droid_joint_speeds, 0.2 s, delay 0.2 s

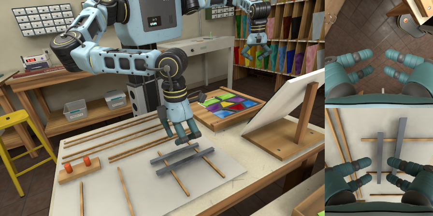R joints 51 49 -64 87 65 -83 48, 500 -284 900, 0 0 -100, 97 -25 0, 25, tips 19 -20 109, 19 21 109, -19 22 109, -19 -22 109. L joints 107 77 -124 118 -95 73 -109, 397 332 980, 0 0 -100, -86 -51 0, 20, tips 19 18 109, 19 -18 109, -19 -18 109, -19 18 109. Torso joints 795. Base. Camera 818 -554 1211, -74 52 -43, 62 77 -13

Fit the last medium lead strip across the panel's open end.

[-0.03, -0.05, -0.01, -0.09, -0.03, 0.05, 0.03, 0.86, 0.000, 0.000, 0.000, 0.000, -0.008, -0.003, 0.000, -0.005, -0.003, 0.000, 0.007, -0.003, 0.00, 0.00, 0.00, 0.00, 0.00, 0.00, 0.00, 0.82, 0.000, 0.000, 0.000, 0.000, 0.000, 0.000, 0.000, 0.000, 0.000, 0.000, 0.000, 0.000, 0.000, 0.000, 0.000, 0.00]
